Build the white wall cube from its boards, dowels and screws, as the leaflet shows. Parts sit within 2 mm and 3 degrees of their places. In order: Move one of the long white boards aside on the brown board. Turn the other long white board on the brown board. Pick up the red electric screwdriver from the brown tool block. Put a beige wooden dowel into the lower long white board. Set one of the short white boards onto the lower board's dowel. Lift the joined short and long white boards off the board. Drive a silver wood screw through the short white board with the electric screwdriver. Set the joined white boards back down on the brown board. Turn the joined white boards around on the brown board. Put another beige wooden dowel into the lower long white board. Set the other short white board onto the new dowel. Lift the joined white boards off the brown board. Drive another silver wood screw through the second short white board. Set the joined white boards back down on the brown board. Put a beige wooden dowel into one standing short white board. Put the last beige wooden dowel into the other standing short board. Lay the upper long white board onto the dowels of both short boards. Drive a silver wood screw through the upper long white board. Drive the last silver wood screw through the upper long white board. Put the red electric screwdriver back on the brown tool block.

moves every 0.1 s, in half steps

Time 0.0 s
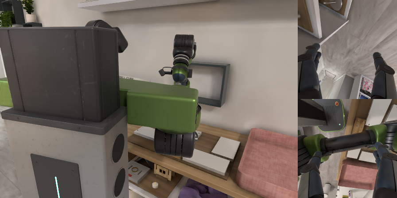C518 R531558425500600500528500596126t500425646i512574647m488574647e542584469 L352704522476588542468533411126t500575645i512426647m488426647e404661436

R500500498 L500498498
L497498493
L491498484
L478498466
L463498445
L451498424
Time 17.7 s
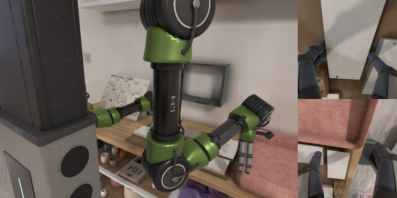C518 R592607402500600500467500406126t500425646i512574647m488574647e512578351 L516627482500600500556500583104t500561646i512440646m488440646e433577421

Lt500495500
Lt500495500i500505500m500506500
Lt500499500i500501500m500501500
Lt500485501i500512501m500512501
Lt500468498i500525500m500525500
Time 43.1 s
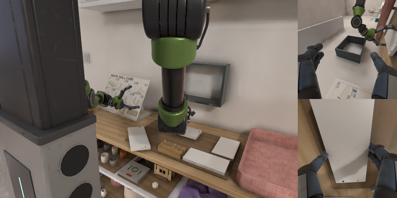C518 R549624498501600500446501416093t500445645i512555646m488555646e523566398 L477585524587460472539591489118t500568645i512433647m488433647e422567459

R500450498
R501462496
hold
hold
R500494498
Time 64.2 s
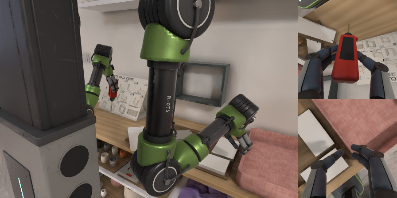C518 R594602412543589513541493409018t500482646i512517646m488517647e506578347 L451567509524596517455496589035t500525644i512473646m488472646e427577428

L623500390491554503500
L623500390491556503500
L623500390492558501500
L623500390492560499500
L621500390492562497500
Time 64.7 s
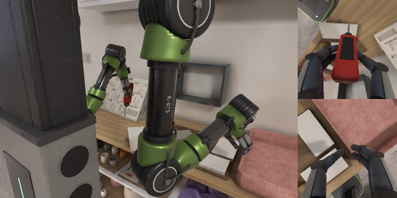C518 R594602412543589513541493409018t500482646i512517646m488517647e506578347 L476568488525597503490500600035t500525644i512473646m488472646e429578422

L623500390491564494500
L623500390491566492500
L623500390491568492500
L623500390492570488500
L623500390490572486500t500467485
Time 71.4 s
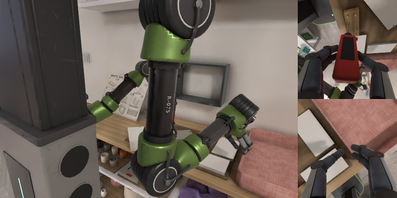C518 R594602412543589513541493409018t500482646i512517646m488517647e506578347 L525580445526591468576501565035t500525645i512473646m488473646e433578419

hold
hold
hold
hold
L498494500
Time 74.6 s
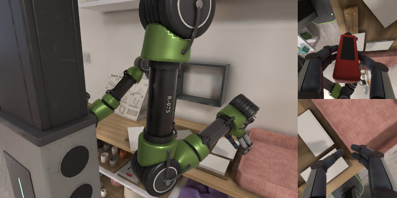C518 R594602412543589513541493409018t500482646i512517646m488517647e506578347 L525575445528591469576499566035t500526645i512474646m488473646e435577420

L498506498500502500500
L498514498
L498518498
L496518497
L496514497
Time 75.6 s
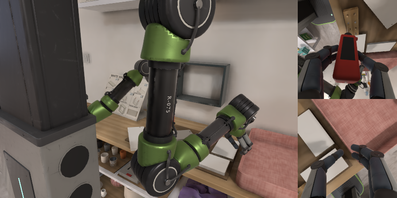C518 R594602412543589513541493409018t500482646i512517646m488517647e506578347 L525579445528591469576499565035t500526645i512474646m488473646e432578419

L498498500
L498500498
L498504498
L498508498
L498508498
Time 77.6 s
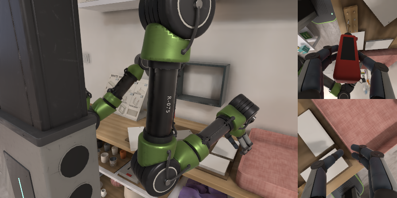C518 R594602412543589513541493409018t500482646i512517646m488517647e506578347 L525571445528591469575499566035t500526645i512474646m488473646e437577421

L514450513
L514462515
L510476510
hold
hold
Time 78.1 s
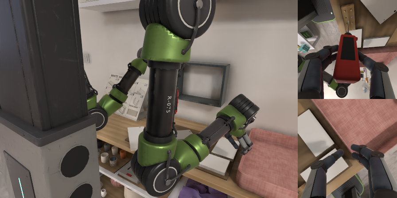C518 R594602412543589513541493409018t500482646i512517646m488517647e506578347 L528565447528591469576499566035t500526645i512474646m488473646e444575425

hold
hold
R482500507500496500500 L490498510
R465502516500492502500 L480500523500498500500
R433506533499484506500 L461502548500492500500
R404510548498478510500 L445504569500486500500
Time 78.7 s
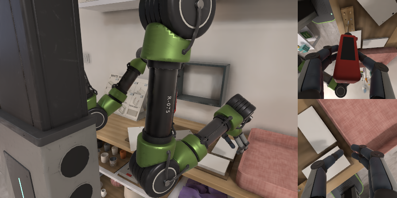C518 R590603414542590514544494410018t500482646i512517646m488517647e504578346 L526565450528591469575499566035t500526645i512474646m488473646e443575425

R380514560495474515500 L429506591500476500500
R366514567495474519500 L421506602500468502500
R359514570491474525500 L420508604500462502500
R359516570491476529500 L426506596500460502500
R359516572486480532500 L440506577500464502500
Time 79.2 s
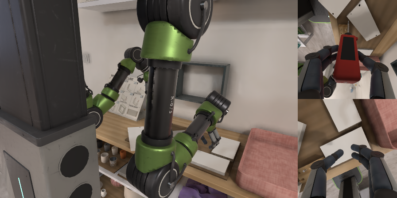C518 R564606427527595516559496420018t500482646i512517646m488517647e505577342 L512567469534591475560500580035t500526645i512474646m488473646e437576427

R359516572484482534500 L456502555500472502500
R363514571480486533500 L474500530
R372514566478490533500
R395512554479494527500 L495498503
R424508541484496522500
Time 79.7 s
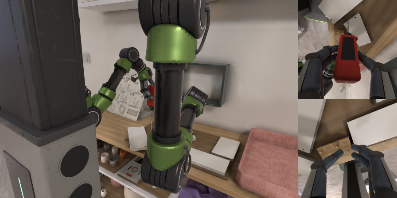C518 R538609441506600504567499426018t500482646i512517646m488517647e513578349 L506568477536591479549501587035t500526645i512474646m488473646e435576427

R453504522
R478500510
hold
hold
hold
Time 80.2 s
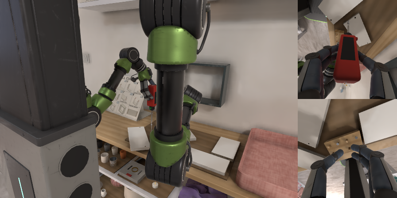C518 R532610444500600500568500426018t500482646i512517646m488517647e514578353 L506568477536591479549501587035t500526645i512474646m488473646e435576427

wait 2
R504502503
R507508505
R516514513
R521520518500502500500
R521526520
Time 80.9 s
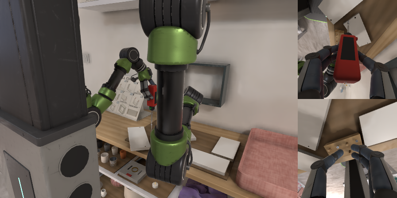C518 R534612445500600500567500426018t500482646i512517646m488517647e515578355 L506568477536591479549501587035t500526645i512474646m488473646e435576427

R516528515
R509526508500500500500
R504518503
hold
R500504500
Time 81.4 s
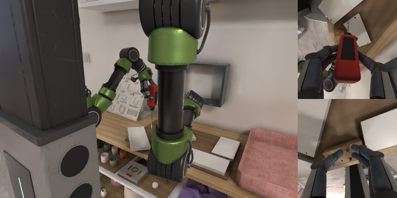C518 R536617448500600500567500426018t500482646i512517646m488517647e516578356 L506568477536591479549501587035t500526645i512474646m488473646e435576427

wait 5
R498498498
hold
R496498499
hold
R498498500
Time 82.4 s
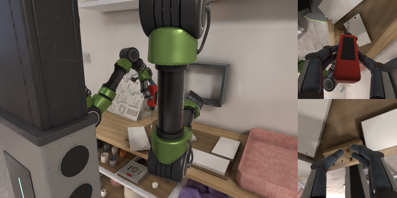C518 R536617448500600500567500426018t500482646i512517646m488517647e516578356 L506568477536591479549501587035t500526645i512474646m488473646e435576427

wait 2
R500502498
R500506498
R501510496
R501512496
R501510496
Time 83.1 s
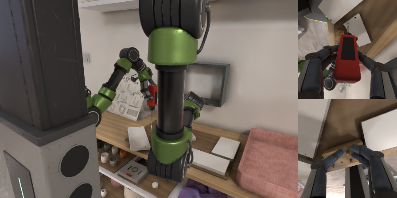C518 R536618448500600500567500426018t500482646i512517646m488517647e516578356 L506568477536591479549501587035t500526645i512474646m488473646e435576427

R498508498
R498506498
R498506498
hold
Rt500499500
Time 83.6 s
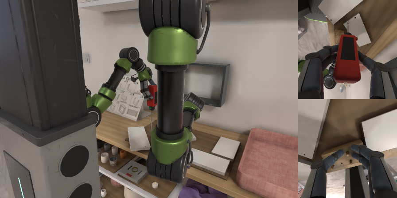C518 R536619448500600500567500426018t500482645i512517646m488517647e516578356 L506568477536591479549501587035t500526645i512474646m488473646e435576427

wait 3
R498502498
R498500498
R498498498
R498494498
Rt500499501
hold
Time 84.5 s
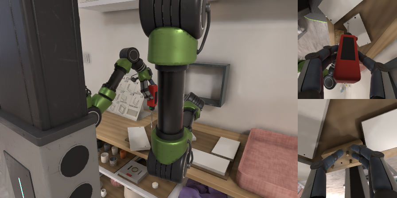C518 R536619448500600500567500426019t500481646i512517646m488517647e516578356 L506568477536591479549501587035t500526645i512474646m488473646e435577427

hold
Rt500501500
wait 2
Rt500506499i500495500m500495500
hold
Rt500506500i500495500m500494500
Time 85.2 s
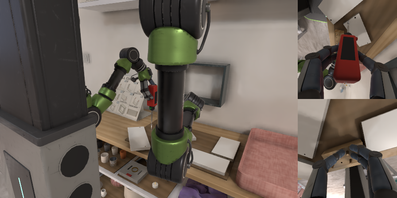C518 R536619448500600500567500426010t500486645i512513647m488514647e516578356 L506568477536591479549501587035t500526645i512474646m488473646e435576427

Rt500505500i500495500m500494500
Rt500505500i500495500m500494500
Rt500505500i500495500m500494500
Rt500501500i500495500m500499500
Rt500502499i500499499m500497498
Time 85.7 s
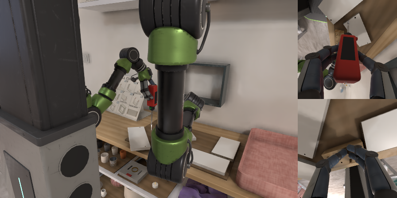C518 R536618448500600500567500426000t500491646i512507647m488509648e516578356 L506568477536591479549501587035t500526645i512474646m488473646e435576427

Rt500506497i500497498m500494497
Rt500510495i500495497m500491496
Rt500510495i500494497m500490496
Ri500496498
Rm500489496
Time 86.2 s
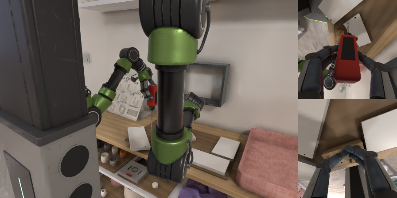C518 R536619448500600500567500426000t500494644i512503644m488509647e516578356 L506568477536591479549501587035t500526645i512474646m488473646e435576427

Rt500507497
Rm500489495
hold
hold
R500496500
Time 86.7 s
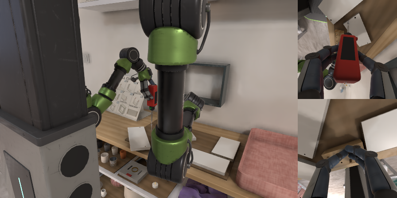C518 R536619448500600500567500426000t500494644i512503644m488509647e516578356 L506568477536591479549501587035t500526645i512474646m488473646e435576427

R500492500
R500484498
R498476498
R498468498
R498462500
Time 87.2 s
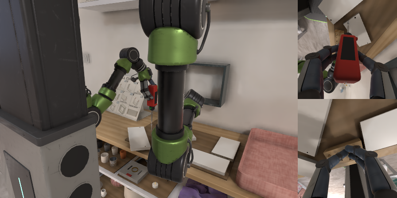C518 R536615448500600500567500426000t500494644i512503644m488509647e516578357 L506568477536591479549501587035t500526645i512474646m488473646e435576427

R498462500
R498466498t500505498i500499500m500490496
R498476498t500502500i500501501m500493497
Rt500501500i500502501
hold
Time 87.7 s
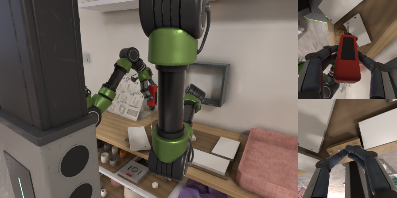C518 R536610448500600500567500426000t500492645i512504645m488508647e516578358 L506568477536591479549501587035t500526645i512474646m488473646e435576427

Rm500494497
Rt500503499
hold
Ri500504500m500495498
hold
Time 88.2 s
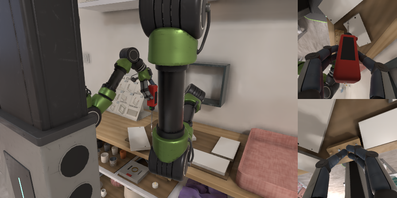C518 R536610448500600500567500426000t500492645i512506645m488508646e516578358 L506568477536591479549501587035t500526645i512474646m488473646e435576427

hold
Ri500504500
Ri500504500
Ri500504500
Ri500505501
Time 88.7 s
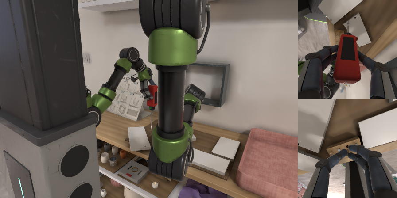C518 R536610448500600500567500426001t500492645i512512645m488508646e516578358 L506568477536591479549501587035t500526645i512474646m488473646e435576427

hold
hold
hold
R492500511 L501492516500498500500
R481500525 L503484539
R463500550 L508474581500494500500
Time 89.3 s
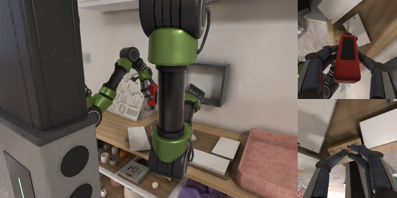C518 R535610449500600500567500426002t500492645i512515646m488508646e517578359 L506567479536591479549501587035t500526645i512474646m488473646e436576429

R444500573 L512464614500488500500
R431500591 L516458639500482500500
R423502602 L515456643502480500500
R420504604 L513460622502480498500
R423506600 L508468589502484498500
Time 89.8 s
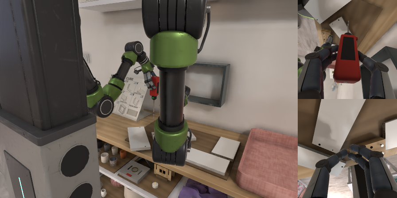C518 R523610466500600499567499426002t500492645i512515646m488508646e518576372 L510561504538591482540501592035t500526645i512474646m488473646e446569447

R435514582 L503478551
R450522562 L500488522502494500500
R471528537
R485526518
R495518505
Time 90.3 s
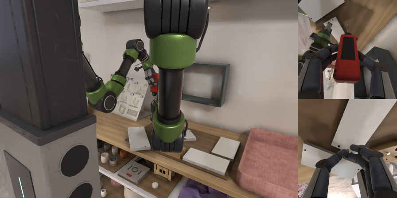C518 R514615479500600499567499426002t500492645i512515646m488508646e517574381 L510558511539591485535501594035t500526645i512474646m488473646e447567451

hold
hold
hold
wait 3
L501496496
L503496496
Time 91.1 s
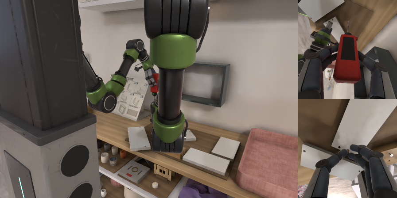C518 R513616479500600500567500426002t500492645i512515646m488508646e517574381 L510558511539591485535501594035t500526645i512474646m488473646e447567451

hold
hold
hold
R498498502
R495500507
R489500516
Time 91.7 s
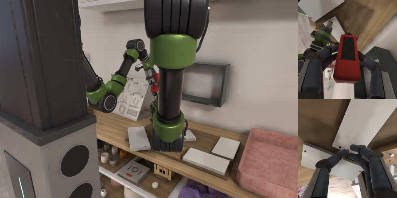C518 R513616480500600500567500426002t500492645i512515646m488508646e517574381 L511558511538591485535501594035t500526645i512474646m488473646e448567451

R486502524
R485502526
R488502524
R491504517
R494504509
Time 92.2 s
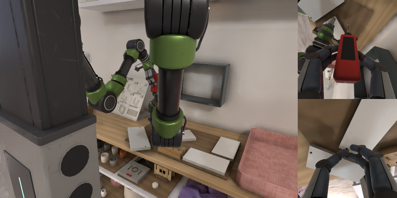C518 R511617485500600500567500426002t500492645i512515646m488508646e516572386 L511558511539591485535501594035t500526645i512474646m488473646e448567451

hold
R498500500
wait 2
R500502498
R500504498
R500508498
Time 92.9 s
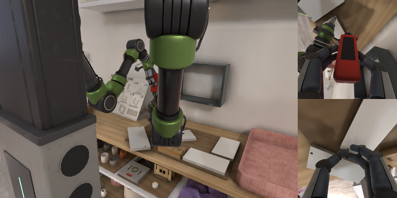C518 R510618485500600500567500426002t500492645i512515646m488508646e516572386 L511558511539591485535501594035t500526645i512474646m488473646e448567451

R498508498
R498506498
R498504498
R500502498
hold
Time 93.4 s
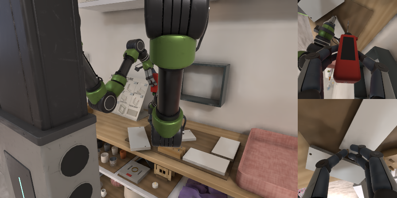C518 R510619485500600500567500426002t500492645i512515646m488508647e516572386 L511558511539591485535501594035t500526645i512474646m488473646e448567451

hold
hold
Rt500501499i500503500m500497499
Rt500499500i500501500m500499500
Rt500498500i500501500m500502500
Rt500497500i500502500m500503500
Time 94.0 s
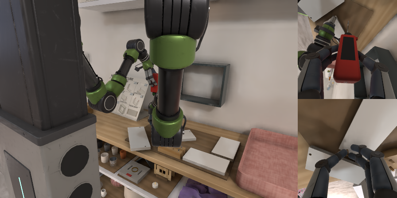C518 R510619485500600500567500426005t500491645i512516646m488509647e516572386 L511558511538591485535501594035t500526645i512474646m488473646e448567451

Rt500496500i500504500m500504500
Rt500490500i500507500m500509500
Ri500504500
Ri500500501m500505500
Ri500497501
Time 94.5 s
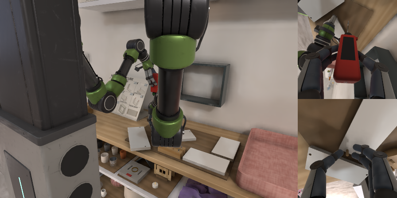C518 R510620485500600500567500426022t500481645i512522646m488518647e516572386 L511558511539591485535501594035t500526645i512474646m488473646e448567451

hold
Ri500498500
hold
hold
hold
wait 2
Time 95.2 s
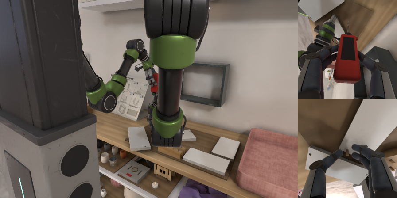C518 R510620485500600500567500426021t500480645i512519647m488518647e516572386 L511558511539591485535501594035t500526645i512474646m488473646e448567451

R498496498
R498490498
R501482496
R503474492
R507476485
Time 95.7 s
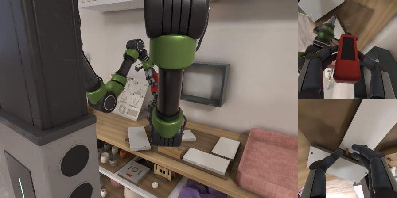C518 R510617485500600500567500426021t500480645i512519647m488518647e516572386 L511558511539591485535501594035t500526645i512474646m488473646e448567451

R509482475
R512490470
R511494472
R508498477
hold
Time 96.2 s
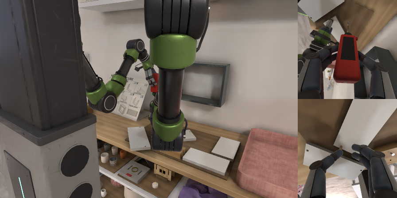C518 R512615480500600500567500426021t500480645i512519647m488518647e517573382 L511558511539591485535501594035t500526645i512474646m488473646e448567451

hold
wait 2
R500502498
R500506498
R500512498
R498516498
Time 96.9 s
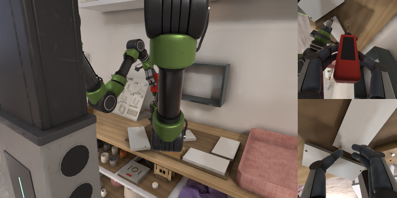C518 R513616480500600500567500426021t500480645i512519647m488518647e517573382 L511558511539591485535501594035t500526645i512474646m488473646e448567451

R498518498
R499520496
R501522496t500499501
R501524496
R501526494t500498502
